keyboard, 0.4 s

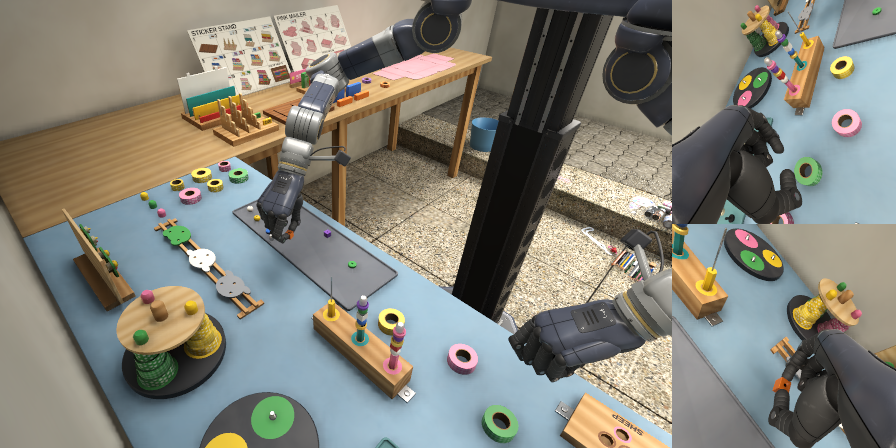R -101 545 650, -1 100 -3, -43 -3 -90, 3, tips 18 33 106, 19 59 108, 7 44 66, -10 42 59, -22 41 54. L 297 501 320, -2 100 0, 99 2 -11, 11, tips 18 -29 106, 17 -65 108, 7 -44 74, -10 -40 66, -22 -39 60. Base. Camera 1444, 0 62 79, 100 0 0

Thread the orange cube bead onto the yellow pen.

R> d40 r30 s75 e9 x3
